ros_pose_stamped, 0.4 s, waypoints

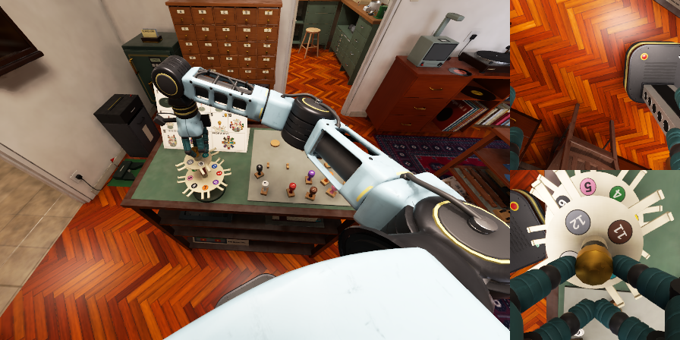R 541 -41 232, 0 0 -100, 92 -39 0, 22, tips 18 -19 130, 19 18 131, -19 5 128, -19 -6 128. L 292 451 398, 0 0 -100, 0 -100 0, 112, tips 19 66 131, 19 -66 131, -19 -66 131, -19 66 131. Base. Head -26 52. Camera 120 -30 623, 55 -27 -79, -44 -90 0
right_pose: {position: {x: 0.5406, y: -0.0410, z: 0.2323}, orientation: {x: 0.833, y: 0.554, z: -0.001, w: 0.001}}
right_gripper: {position: 0.0215}
right_thumb: {thumb_x: 0.0184, thumb_y: -0.0192, thumb_z: 0.1305}
right_index: {index_x: 0.0186, index_y: 0.0185, index_z: 0.1308}
right_middle: {middle_x: -0.0186, middle_y: 0.0050, middle_z: 0.1280}
right_ring: {ring_x: -0.0186, ring_y: -0.0061, ring_z: 0.1279}
left_pose: {position: {x: 0.2917, y: 0.4506, z: 0.3981}, orientation: {x: -1.000, y: 0.001, z: 0.002, w: 0.001}}
left_gripper: {position: 0.1117}
left_thumb: {thumb_x: 0.0186, thumb_y: 0.0661, thumb_z: 0.1310}
left_index: {index_x: 0.0186, index_y: -0.0661, index_z: 0.1310}
left_middle: {middle_x: -0.0186, middle_y: -0.0661, middle_z: 0.1310}
left_ring: {ring_x: -0.0186, ring_y: 0.0661, ring_z: 0.1310}
base: {forward: 0.0000, left: 0.0000, turn_left: 0.000}
head: {pan: -0.451, tilt: 0.916}

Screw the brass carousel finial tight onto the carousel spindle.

right_pose: {position: {x: 0.5379, y: -0.0392, z: 0.2327}, orientation: {x: 0.889, y: 0.458, z: 0.002, w: 0.003}}
right_gripper: {position: 0.0068}
right_thumb: {thumb_x: 0.0185, thumb_y: -0.0047, thumb_z: 0.1253}
right_index: {index_x: 0.0186, index_y: -0.0019, index_z: 0.1227}
right_middle: {middle_x: -0.0186, middle_y: -0.0077, middle_z: 0.1213}
right_ring: {ring_x: -0.0186, ring_y: 0.0064, ring_z: 0.1214}
left_pose: {position: {x: 0.2922, y: 0.4508, z: 0.3980}, orientation: {x: -1.000, y: -0.001, z: 0.000, w: 0.000}}
base: {forward: 0.0001, left: 0.0001, turn_left: 0.000}
